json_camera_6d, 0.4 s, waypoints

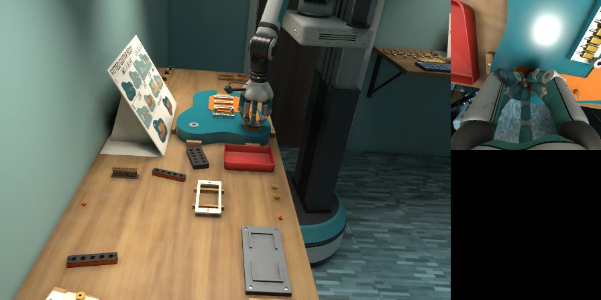R 95 -95 1288, -8 87 49, 64 -33 69, 19, tips 0 -18 147, 17 -5 146, 10 14 147, -10 14 147, -17 -6 147. Base. Camera 600, 7 -87 -49
{"arm": {"position": [0.095, -0.095, 1.288], "rotation": [-0.765, -0.365, 0.530, 0.639, -0.332, 0.694], "gripper": 0.019, "thumb": [0.000, -0.018, 0.147], "index": [0.017, -0.005, 0.146], "middle": [0.010, 0.014, 0.147], "ring": [-0.010, 0.014, 0.147], "little": [-0.017, -0.006, 0.147]}, "base": [0.000, 0.000, 0.000]}

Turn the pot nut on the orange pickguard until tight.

{"arm": {"position": [0.094, -0.093, 1.288], "rotation": [-0.764, -0.366, 0.531, 0.641, -0.332, 0.692], "gripper": 0.008, "thumb": [0.000, -0.011, 0.147], "index": [0.013, -0.004, 0.146], "middle": [0.007, 0.010, 0.147], "ring": [-0.007, 0.010, 0.147], "little": [-0.011, -0.004, 0.147]}, "base": [0.000, 0.000, 0.000]}
